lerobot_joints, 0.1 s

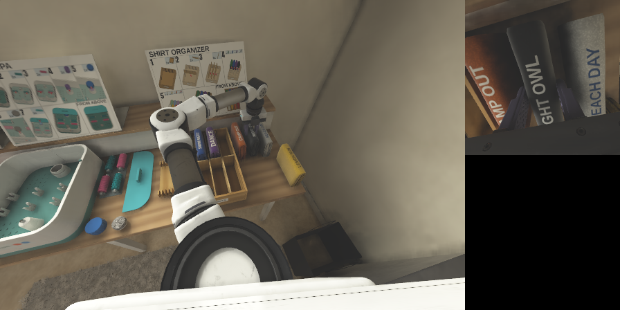R joints -28 94 95 84 86 86 116, 808 -134 110, 0 0 -100, 15 -99 0, 39. Torso joints 637. Base. Camera 246 -5 642, 62 -4 -78, -7 -100 0
{"j1.pos": -28.4, "j2.pos": 93.8, "j3.pos": 94.7, "j4.pos": 83.8, "j5.pos": 86.0, "j6.pos": 85.8, "j7.pos": 116.3, "grip.pos": 35, "t1.pos": 637.4, "forward.pos": 0.0, "left.pos": 0.0, "turn_left.pos": 0.0}

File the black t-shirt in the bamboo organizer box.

{"j1.pos": -28.3, "j2.pos": 97.0, "j3.pos": 91.9, "j4.pos": 83.2, "j5.pos": 83.1, "j6.pos": 89.0, "j7.pos": 116.8, "grip.pos": 23, "t1.pos": 637.5, "forward.pos": 0.0, "left.pos": 0.2, "turn_left.pos": 0.0}
